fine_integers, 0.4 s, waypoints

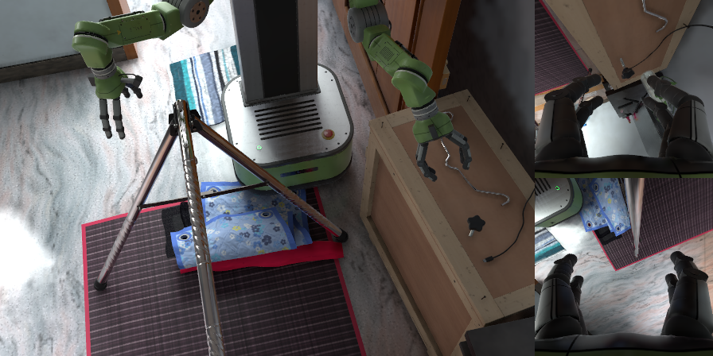R 346 -488 795, 11 5 -99, 93 -36 8, 126, tips 18 -74 147, 18 74 147, -18 74 147, -18 -74 147. L 676 294 749, 60 28 -75, 4 93 37, 64, tips 18 40 146, 18 -40 147, -18 -40 147, -18 40 147. Camera 1465 -229 2064, -55 5 -84, 19 98 -6
34648,-48773,79519,25683,17664,1807,12610,1842,-7382,14668,1842,7364,14674,-1842,7364,14674,-1842,-7363,14674,67559,29413,74862,2073,24619,4598,6387,1843,3998,14647,1842,-3988,14662,-1842,-4005,14662,-1842,3994,14663

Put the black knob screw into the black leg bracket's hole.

34639,-48778,79504,25678,17661,1811,12610,1842,-7381,14669,1842,7362,14675,-1842,7362,14675,-1842,-7362,14675,72977,31888,72021,-4057,22727,2877,6436,1843,3929,14657,1842,-4032,14665,-1842,-4030,14665,-1842,4034,14665
